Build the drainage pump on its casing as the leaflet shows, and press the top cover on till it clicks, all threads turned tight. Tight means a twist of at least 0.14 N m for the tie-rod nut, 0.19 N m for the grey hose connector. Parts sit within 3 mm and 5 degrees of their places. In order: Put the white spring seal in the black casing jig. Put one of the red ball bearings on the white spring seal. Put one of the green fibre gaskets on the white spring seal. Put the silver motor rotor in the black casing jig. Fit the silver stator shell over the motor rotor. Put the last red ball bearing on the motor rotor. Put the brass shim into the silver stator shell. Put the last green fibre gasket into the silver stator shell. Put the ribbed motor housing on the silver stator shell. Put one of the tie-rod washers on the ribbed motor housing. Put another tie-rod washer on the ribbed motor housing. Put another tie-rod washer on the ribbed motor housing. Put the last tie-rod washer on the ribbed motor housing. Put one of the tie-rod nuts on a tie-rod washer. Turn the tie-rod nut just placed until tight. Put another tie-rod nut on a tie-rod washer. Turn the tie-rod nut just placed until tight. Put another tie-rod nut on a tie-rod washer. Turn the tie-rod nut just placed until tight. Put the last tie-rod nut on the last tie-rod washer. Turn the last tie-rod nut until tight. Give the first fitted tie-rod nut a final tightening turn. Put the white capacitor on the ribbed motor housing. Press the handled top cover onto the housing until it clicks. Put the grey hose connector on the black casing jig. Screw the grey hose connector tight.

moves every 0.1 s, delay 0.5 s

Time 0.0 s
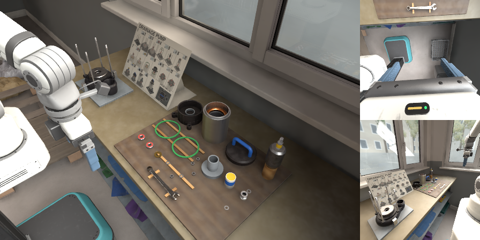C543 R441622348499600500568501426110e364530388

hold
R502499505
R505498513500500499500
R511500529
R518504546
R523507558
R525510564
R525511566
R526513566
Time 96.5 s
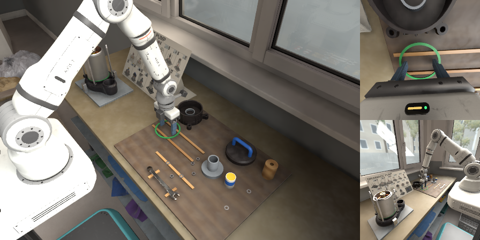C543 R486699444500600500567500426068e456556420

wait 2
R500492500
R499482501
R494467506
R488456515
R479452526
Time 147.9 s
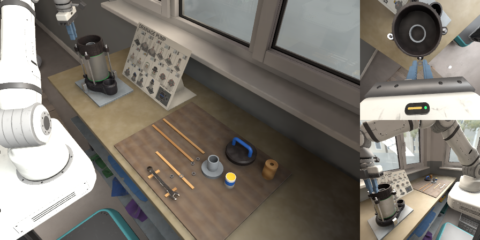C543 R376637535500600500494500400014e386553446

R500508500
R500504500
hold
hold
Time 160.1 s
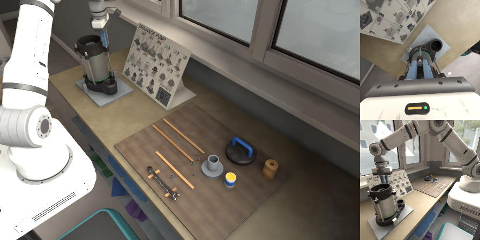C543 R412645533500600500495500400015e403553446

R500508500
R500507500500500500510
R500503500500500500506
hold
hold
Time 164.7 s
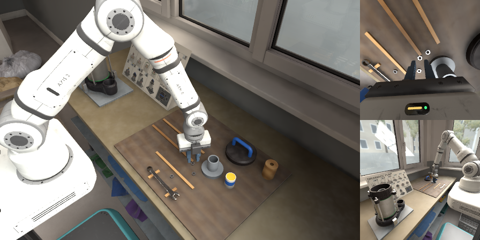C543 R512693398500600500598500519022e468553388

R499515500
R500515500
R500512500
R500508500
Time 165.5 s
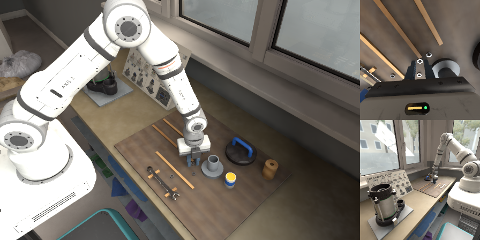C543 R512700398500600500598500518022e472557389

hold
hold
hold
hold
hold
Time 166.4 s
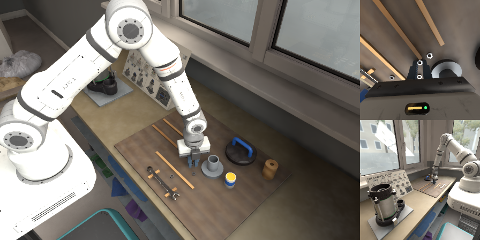C543 R511701398500600500598501518013e473558389

R498484503
R489470510
R479460520500499501500
R470459529500498501500
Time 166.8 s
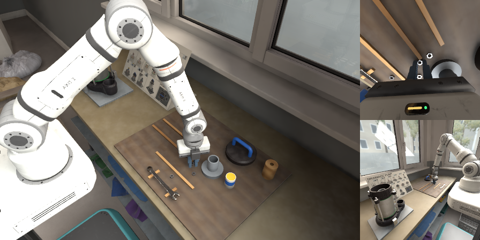C543 R511701398500600500598500518013e473558389

R463463536500497500500
R459467539500497500500
R457470541501497501500
R457473542501497501500
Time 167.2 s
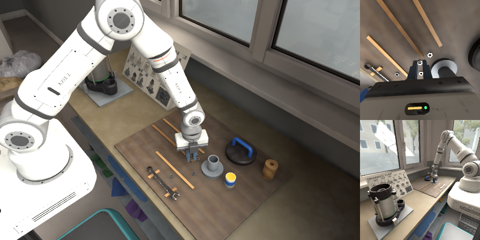C543 R509692401501600500598499518013e468553389

R456475543500497501500
R455476544500497501500
R455477544501497501500
R455478544501497501500
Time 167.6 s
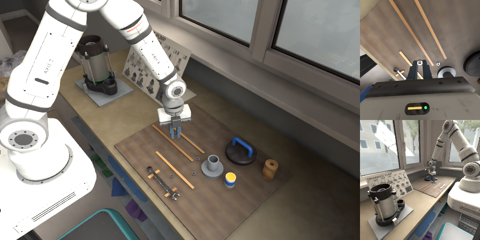C543 R493676416501600499598499522012e451539395

R455479544501496501500
R454480545501496501500
R454481545500497501500
R454482545500497501500
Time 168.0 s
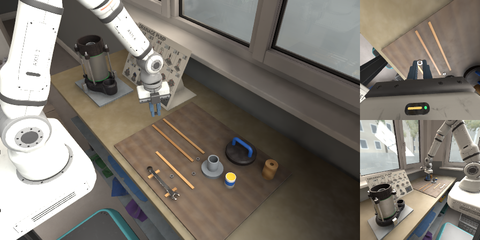C543 R474666435501600499597500526012e434532400

R454482546501497501500
R454482546501497501500
R454483546500497501500
R454484546500497501500
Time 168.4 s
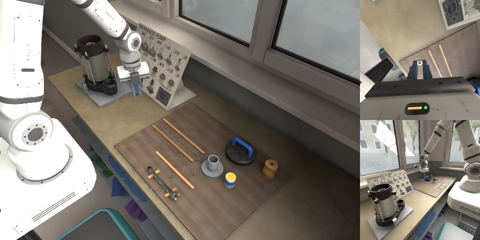C543 R452656456501600499595500532012e418528404

R454485546501497501500
R453485546501496501500
R453485546500496501500
R455487545500497500500
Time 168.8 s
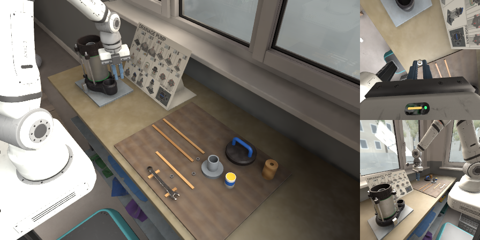C543 R433648475500600499593500536012e409528409

R457488542500497500500
R464490535
R472493528501498501500
R481496520
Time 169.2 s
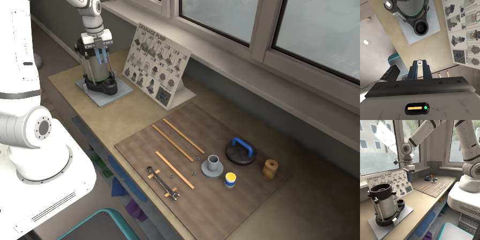C543 R416642492500600500591500540012e404530415

R487498513
R492499508500499500500
R495501505
hold
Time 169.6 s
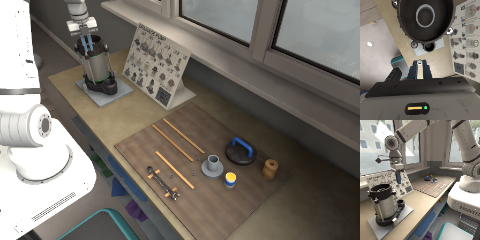C543 R399637509501600499590500543012e397535426

hold
R500499499
hold
R500501500
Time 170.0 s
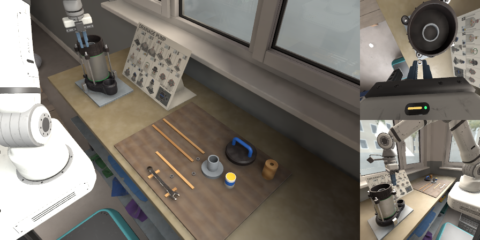C543 R394637514500600500589500545012e395538430

R500505500
R499510500
R499514500
R500516500
R500513500
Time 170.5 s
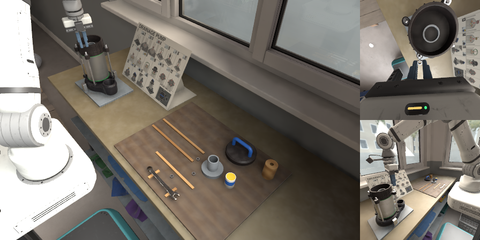C543 R393637515500600500589500545012e395539430

R500508500
hold
R500501499
R500500500
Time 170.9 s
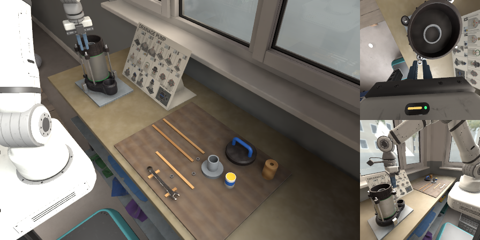C543 R393642515500600500589500545012e395540432

hold
R500500500500499500500
R500503500500494500500
R500505500500494500500
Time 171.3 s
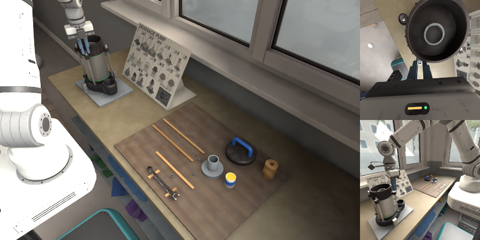C543 R393645515500600500589500545012e394541433

R500504500500516500500
R499501499500541500500
R498500500500554500500
R498500500500556501500
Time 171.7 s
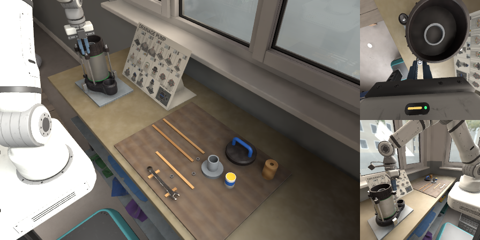C543 R393645515500600500587500548012e394541433

R498500501500556501500
R499500501500549501510
R500500500500510500505
R502500499500468500500
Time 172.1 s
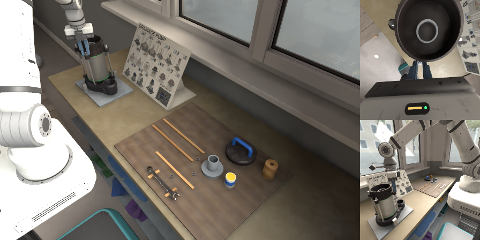C543 R393646514500600500600500503012e394541434

R502500499501447500500
R502500500501444500500
R502500500500444499500
R502500501500451499492
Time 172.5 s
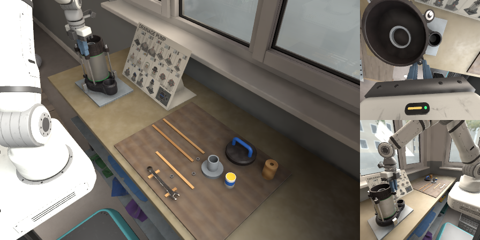C543 R392646515500600500586500450018e394541434

R500500500500490500500
R499500500500532500500
R498500500500552500500
R498500500500556501496
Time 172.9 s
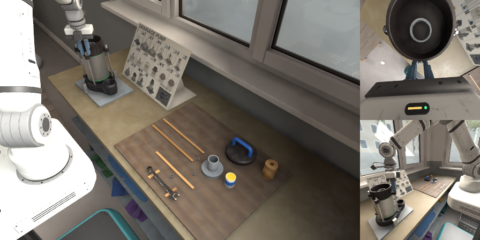C543 R393646514500600500599500517017e394541434

R498500500500557501500
R498500501500549501510
R500499500500510500505
R502499499500468500500
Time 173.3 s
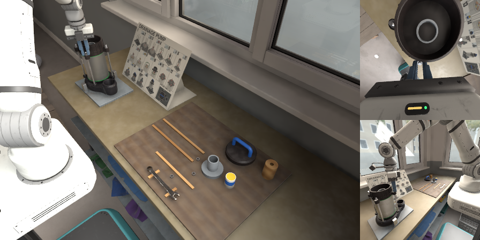C543 R393647514500600500600500503013e394541434

R502500499500448500500
R502500500500444500500
R502500501500443499500
R502500500500451499492
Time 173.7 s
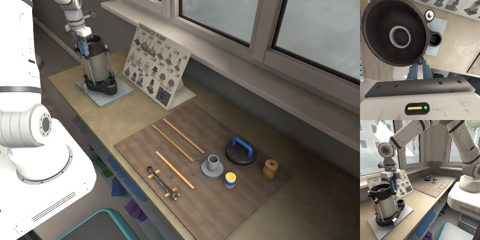C543 R392647515500600500584500445016e394541434

R500500500500490500500
R499500499500532500500
R498500499500552500500
R498500500500556501496
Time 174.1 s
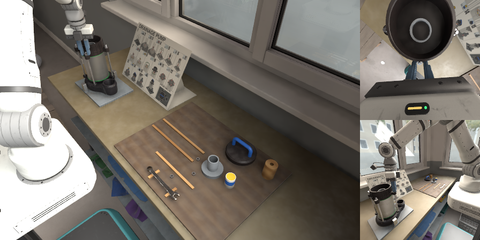C543 R393646515500600500599500517018e394541434

R498500500500557501500
R498500500500549501510
R500500500500510500505
R501500499500468500500
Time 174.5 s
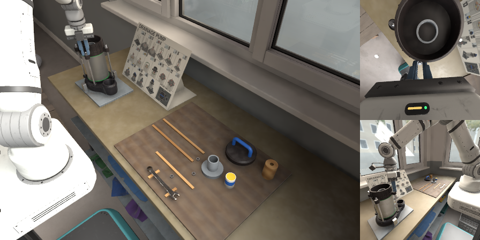C543 R393646515500600500599500514013e394541434

R502500499500448500500
R502500500500444500500
R502499500500443499500
R502499500500451499492
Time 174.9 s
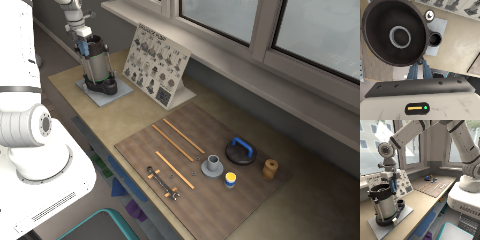C543 R392647515500600500584500445015e394541434

R500500500500490500500
R499500500500532501500
R498500500500552500500
R498500500500556500496
